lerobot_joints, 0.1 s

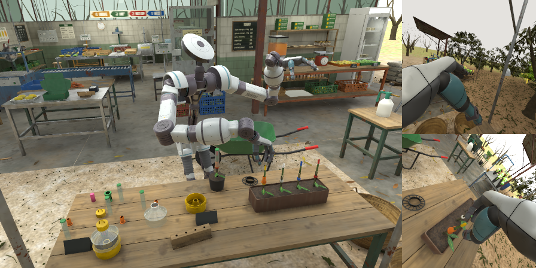R joints 83 34 -67 87 91 -64 -45, 769 -35 312, 19 1 -98, 6 100 2, 33, tips 21 31 153, 34 85 155, 9 85 154. L joints 46 61 13 135 35 -89 84, 591 452 713, 81 -20 -55, -49 -76 -44, 119, tips 21 14 152, 30 -130 154, 6 -130 154. Torso joints 540. Base. Camera 1609 -964 1041, -77 48 -42, 54 84 -2
{"right_j1.pos": 83.3, "right_j2.pos": 34.5, "right_j3.pos": -67.1, "right_j4.pos": 86.8, "right_j5.pos": 90.7, "right_j6.pos": -64.2, "right_j7.pos": -45.1, "right_grip.pos": 28, "right_thumb_x.pos": 21.0, "right_thumb_y.pos": 31.3, "right_thumb_z.pos": 153.0, "right_index_x.pos": 33.9, "right_index_y.pos": 85.0, "right_index_z.pos": 154.5, "right_middle_x.pos": 9.4, "right_middle_y.pos": 85.1, "right_middle_z.pos": 154.4, "left_j1.pos": 45.7, "left_j2.pos": 60.9, "left_j3.pos": 12.8, "left_j4.pos": 134.6, "left_j5.pos": 35.0, "left_j6.pos": -89.3, "left_j7.pos": 83.7, "left_grip.pos": 100, "left_thumb_x.pos": 21.4, "left_thumb_y.pos": 13.5, "left_thumb_z.pos": 151.9, "left_index_x.pos": 29.9, "left_index_y.pos": -129.6, "left_index_z.pos": 153.6, "left_middle_x.pos": 5.8, "left_middle_y.pos": -130.1, "left_middle_z.pos": 154.5, "t1.pos": 540.5, "forward.pos": 0.0, "left.pos": 0.0, "turn_left.pos": 0.0}

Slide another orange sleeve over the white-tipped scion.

{"right_j1.pos": 82.5, "right_j2.pos": 40.8, "right_j3.pos": -66.9, "right_j4.pos": 94.2, "right_j5.pos": 86.6, "right_j6.pos": -62.4, "right_j7.pos": -35.5, "right_grip.pos": 28, "right_thumb_x.pos": 20.9, "right_thumb_y.pos": 31.4, "right_thumb_z.pos": 153.0, "right_index_x.pos": 33.9, "right_index_y.pos": 85.2, "right_index_z.pos": 154.5, "right_middle_x.pos": 9.4, "right_middle_y.pos": 85.7, "right_middle_z.pos": 154.4, "left_j1.pos": 45.9, "left_j2.pos": 61.0, "left_j3.pos": 12.6, "left_j4.pos": 134.7, "left_j5.pos": 35.0, "left_j6.pos": -89.4, "left_j7.pos": 83.8, "left_grip.pos": 100, "left_thumb_x.pos": 21.3, "left_thumb_y.pos": 13.5, "left_thumb_z.pos": 151.9, "left_index_x.pos": 29.9, "left_index_y.pos": -129.5, "left_index_z.pos": 153.6, "left_middle_x.pos": 5.8, "left_middle_y.pos": -130.1, "left_middle_z.pos": 154.5, "t1.pos": 540.3, "forward.pos": 0.0, "left.pos": -0.1, "turn_left.pos": 0.0}
